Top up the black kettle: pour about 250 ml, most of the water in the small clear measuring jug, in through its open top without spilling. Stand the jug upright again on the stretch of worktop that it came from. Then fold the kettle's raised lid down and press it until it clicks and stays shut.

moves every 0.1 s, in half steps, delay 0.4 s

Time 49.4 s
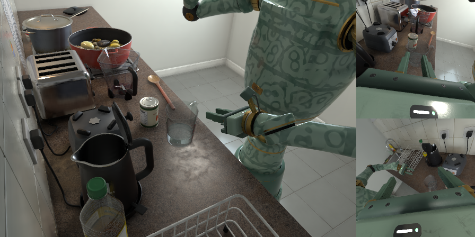C538 R514540475484543411408527529110e519581555 L529614403441535573579508561030e623572331

L493526570494486490500
L493534597491478487500e381456517
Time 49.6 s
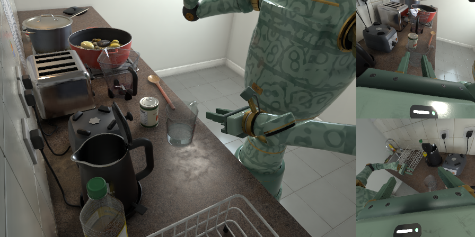C538 R514540475484543411408527529110e519581555 L529614402441535573579508561030e621569330

L496534602487476485500e362460535
L501536597485476484500e360476553
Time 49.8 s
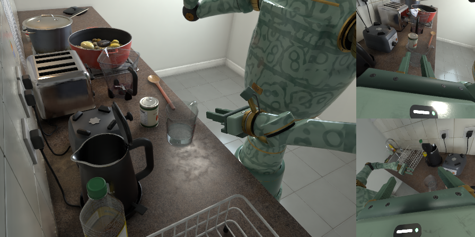C538 R514540475484543411408527529110e519581555 L529615405440537571578507562027e618566330

L505532598485476484500e366502569
L508526596487478485500e379522584
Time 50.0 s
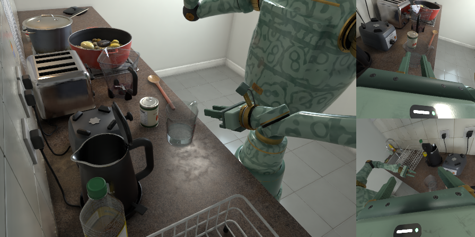C538 R514540475484543411408527529110e519581555 L528618415437541566574506568027e606562331

L510522597491482487500
L508516580494486490500
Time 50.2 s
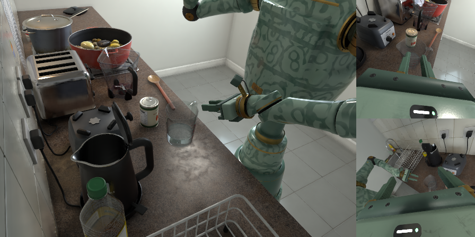C538 R514540475484543411408527529110e519581555 L528622426434548558568505573027e591560337

L505510557496490493500
L504504534
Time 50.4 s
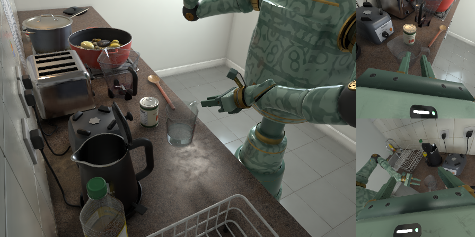C538 R514540475484544411408527529110e519581555 L529625436433555550562505578027e577562345

L503500513500498500500
L500500500500498500500
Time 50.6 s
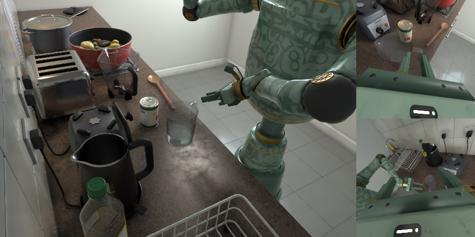C538 R514540475484543411408527529110e519581555 L529627446432559545558505581027e569566354

hold
hold
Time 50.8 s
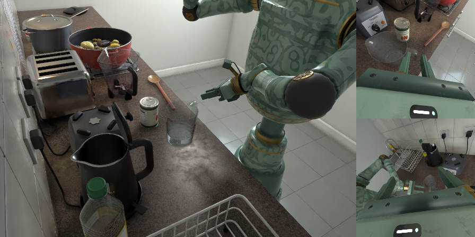C538 R514540475484543411408527529110e519581555 L530628450432560543556505582027e566568358

L501512502
L501534502
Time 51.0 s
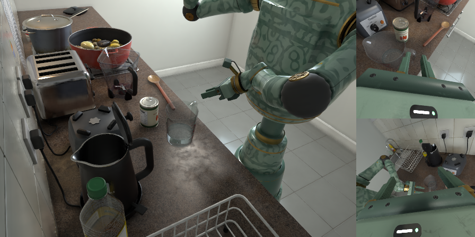C538 R514540475484543411408527529110e519581555 L530628450432560542556505583027e566569359

L500552502
L497560503
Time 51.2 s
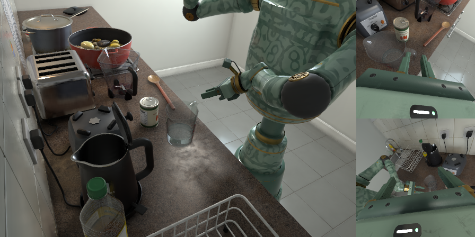C538 R514540475484543411408527529110e519581555 L530628450432560542556505583027e566569359

L491556510
L482546514
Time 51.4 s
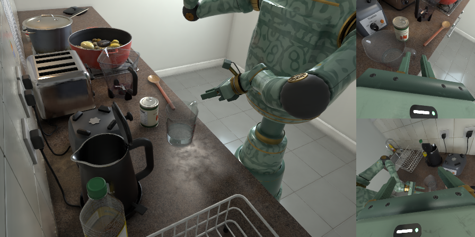C538 R514540475484543411408527529110e519581555 L530632450432560542556505583027e566571359

L475532517
L473526516
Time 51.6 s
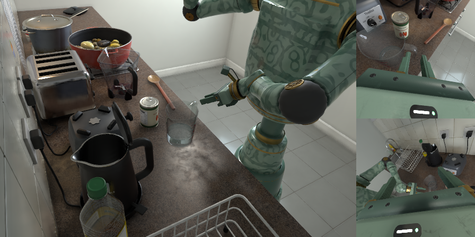C538 R514540475484543411408527529110e519581555 L529638451432560542556505583027e567576361

L476522515
L476520515
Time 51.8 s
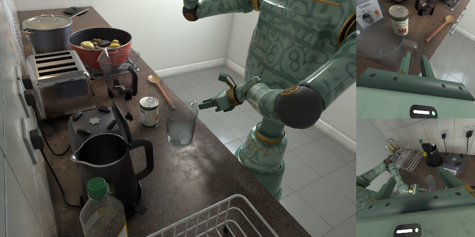C538 R514540475484543411408527529110e519581555 L527643452432560542556505583027e566579363

L483514510
hold
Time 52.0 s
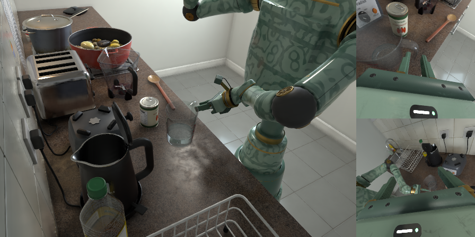C538 R514540475484543411408527529110e519581555 L524646454432560542556505583027e565581366

L500500500
L500498500500500500473
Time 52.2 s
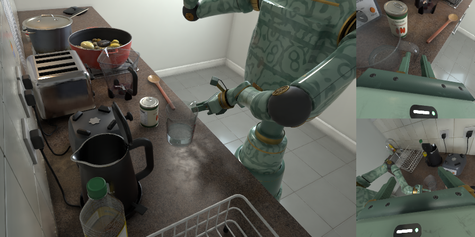C538 R514540475484543411408527529110e519581555 L522649456432560542556505583027e564582368

hold
hold
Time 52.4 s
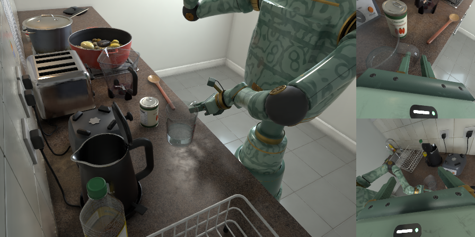C538 R514540475484543411408527529110e519581555 L521650456432560542556505583027e564582369

hold
hold
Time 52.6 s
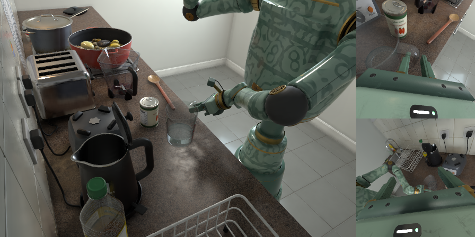C538 R514540475484543411408527529110e519581555 L521649456432560542556505583023e564582369

hold
L502478500
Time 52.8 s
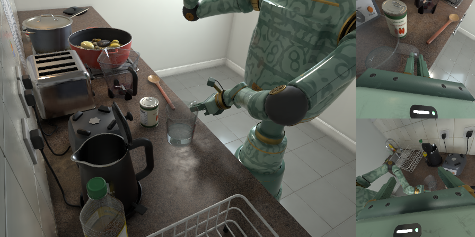C538 R514540475484543411408527529110e519581555 L521649457432560542556504583009e564582369

L499454498
L483430494500494502500
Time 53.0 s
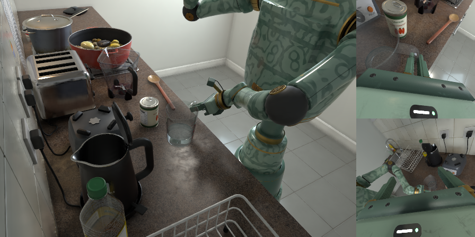C538 R514540475484543411408527529110e519581555 L521649457432560543556504583009e564582369

L465414490501488504500
L446410483501484504500e482438498
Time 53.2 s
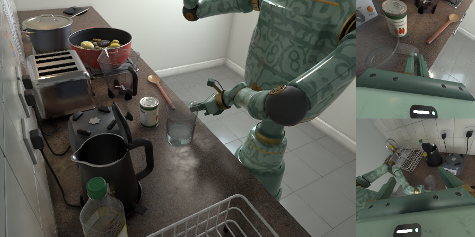C538 R514540475484543411408527529110e519581555 L521648457433560543556503583009e563581369

L434414476501480502500
L428418475503478503500
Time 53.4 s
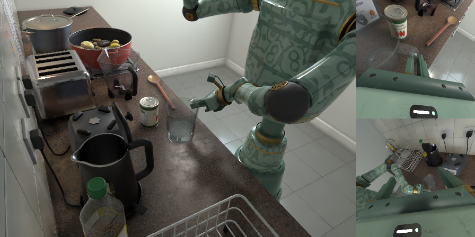C538 R514540475484543411408527529110e519581555 L519641456432561541554503584009e562577367

L426420474505476505500
L426426474505476503500
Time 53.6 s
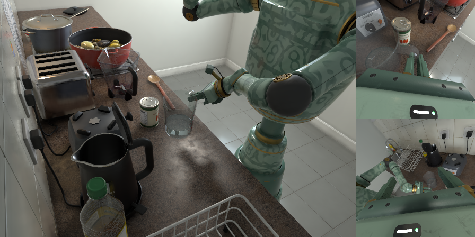C538 R514540475484543411408527529110e519581555 L514632454429560538549502587009e561570367

L422428473507478504500
L418434472511478505500
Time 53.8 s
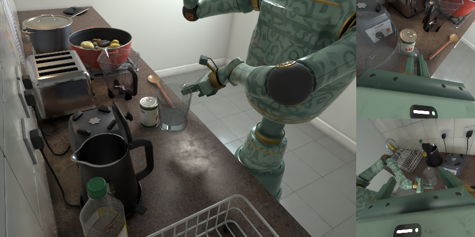C538 R514540475484543411408527529110e519581555 L506623451427559533541500591009e559564366

L412440471514478503500
L411448468516478502500
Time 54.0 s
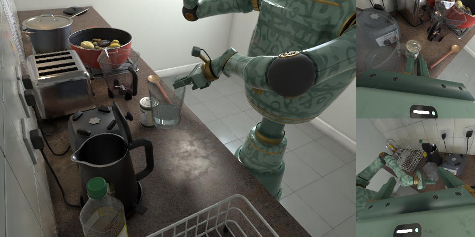C538 R514540475484543411408527529110e519581555 L498616448424558527532498595009e558559367

L409452468518478504500
L407454467518478504500
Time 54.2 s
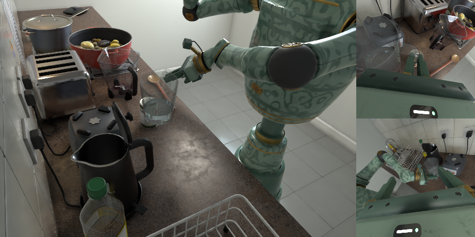C538 R514540475484543411408527529110e519581555 L489609445421557524525493597009e558556367

L407456467518480502500
L407458467520480503500
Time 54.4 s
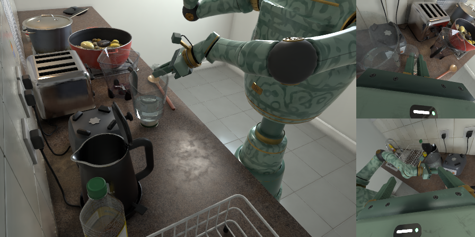C538 R514540475484543411408527529110e519581555 L479604442420555522517486598009e557554369

L409460468520478503500
L409460468518478502500
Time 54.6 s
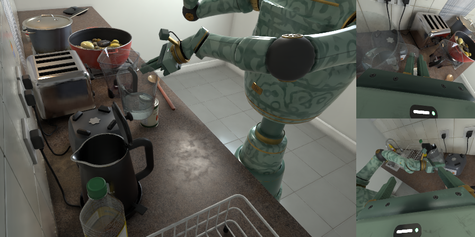C538 R514540475484543411408527529110e519581555 L468599439417553519509479597009e556553371

L409458466518478502500
L416462457522478503500
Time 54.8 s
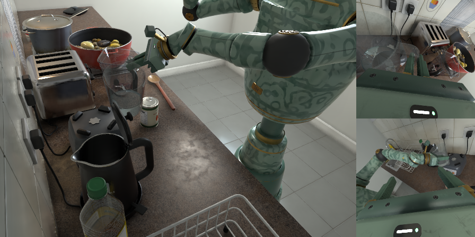C538 R514540475484543411408527529110e519581555 L458595435416551518502470595009e554553374

L427468445523478506500
L447478430525478508500
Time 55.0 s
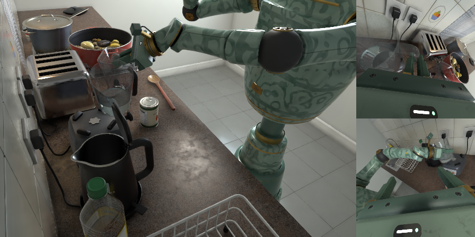C538 R514540475484543411408527529110e519581555 L448591432415550515495463593009e552552380

L466486418525478508500
L482492413525480508500
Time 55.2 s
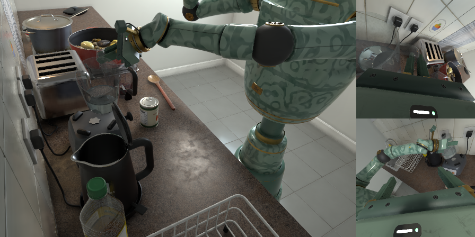C538 R514540475484543411408527529110e519581555 L438587428413548513488454588010e550552387

L491498416522482509500
L499498436517486508500
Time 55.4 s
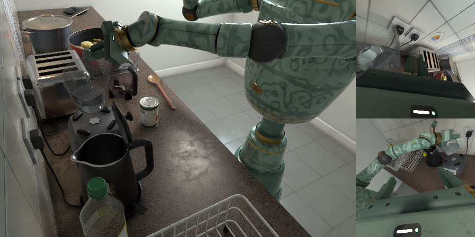C538 R514540475484543411408527529110e519581555 L431585421411544511483445582010e549554391

L500498457509490504500
L500498482504494501500
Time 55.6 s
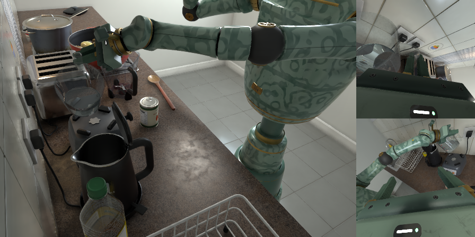C538 R514540475484543411408527529110e519581555 L429584412409540508478437574010e549556389

hold
hold
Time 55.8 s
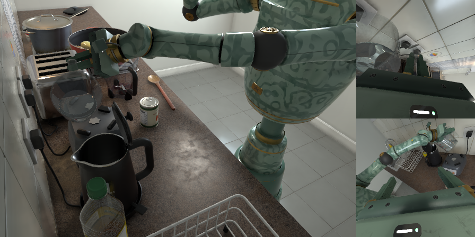C538 R514540475484543411408527529110e519581555 L428584404407537506477431568010e550557385

hold
hold
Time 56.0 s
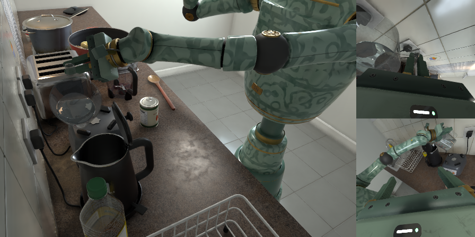C538 R514540475484543411408527529110e519581555 L428584401407537505475429566010e550557385

hold
hold
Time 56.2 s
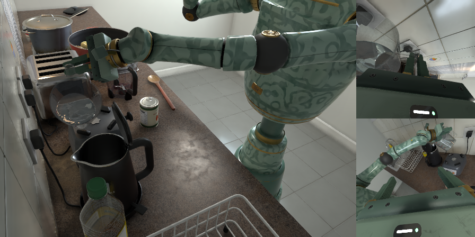C538 R514540475484543411408527529110e519581555 L428584402407537504475429566010e550557385

L504494499
hold
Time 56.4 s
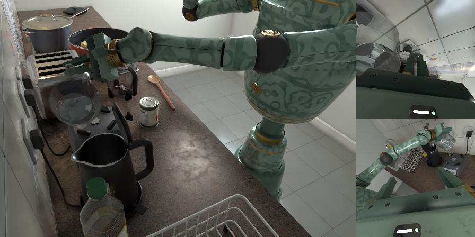C538 R514540475484543411408527529110e519581555 L428584402407537504475429566010e550557385

hold
hold
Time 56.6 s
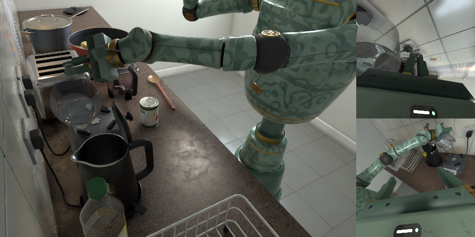C538 R514540475484543411408527529110e519581555 L428584402407537504475429566010e550557385

hold
hold
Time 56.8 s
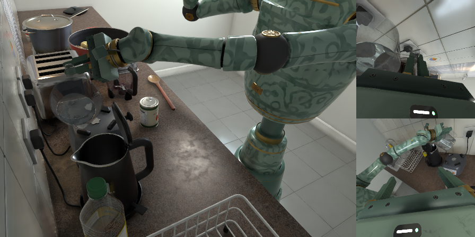C538 R514540475484543411408527529110e519581555 L428584401407537504475429566010e551557384

hold
hold
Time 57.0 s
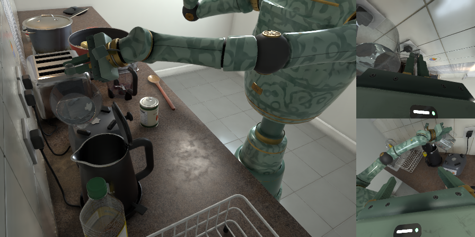C538 R514540475484543411408527529110e519581555 L428584401407537504475429566010e551557384

hold
hold
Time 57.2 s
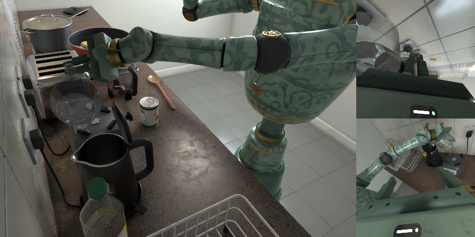C538 R514540475484543411408527529110e519581555 L428584401407537504475429566010e551557384

hold
hold
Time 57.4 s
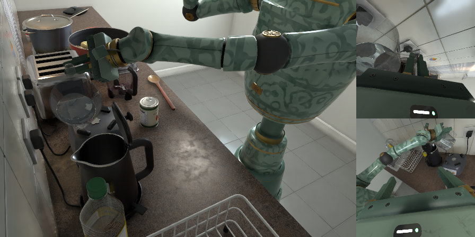C538 R514540475484543411408527529110e519581555 L428584401407537504475429566010e551557384

hold
hold
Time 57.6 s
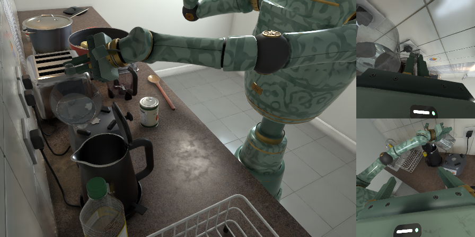C538 R514540475484543411408527529110e519581555 L428584401407537504475429566010e551557384

hold
hold
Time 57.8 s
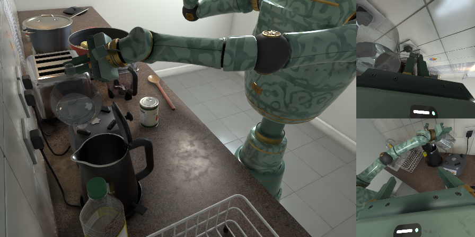C538 R514540475484543411408527529110e519581555 L428584401407537504475429566010e551557384

hold
hold
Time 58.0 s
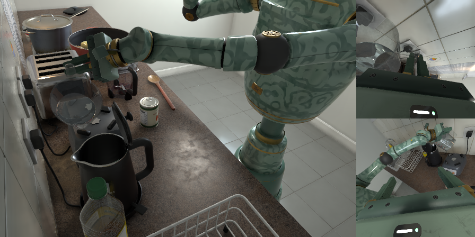C538 R514540475484543411408527529110e519581555 L428584401407537504475429566010e551557384

L502496499500500502500
L506496491506500501500
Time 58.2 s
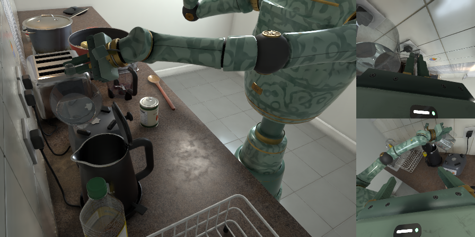C538 R514540475484543411408527529110e519581555 L428584401407537504475429566010e551557384

L512496482512502501500
L519496474518502502500e513498456
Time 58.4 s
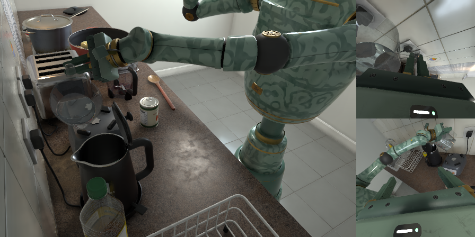C538 R514540475484543411408527529110e519581555 L428584401407537504475429566010e551557384

L522496468524500502500
L520494470522500501500
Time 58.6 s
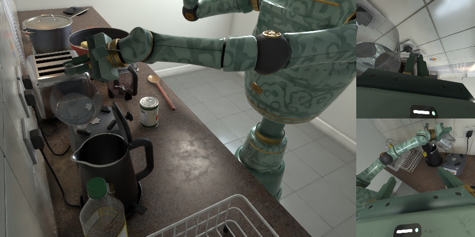C538 R514540475484543411408527529110e519581555 L429584401407536505475428565010e551558383

L516492475520502503500
L510490482513500505500
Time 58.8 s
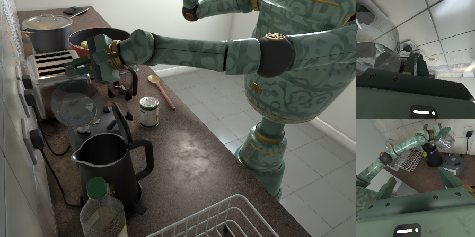C538 R514540475484543411408527529110e519581555 L430584398407535508476423559010e553558378

L507490487507500504500
L506490493505500503500
